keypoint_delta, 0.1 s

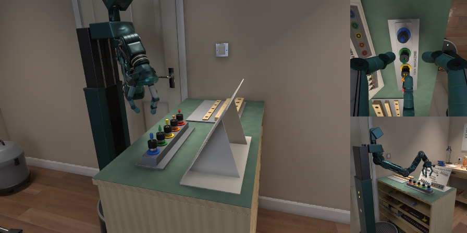R -118 263 855, 0 100 0, -61 0 79, 55, tips 0 -36 152, 31 18 152, -31 18 153. Base. Camera 1332, -2 33 94, 100 7 0

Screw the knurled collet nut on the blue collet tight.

done
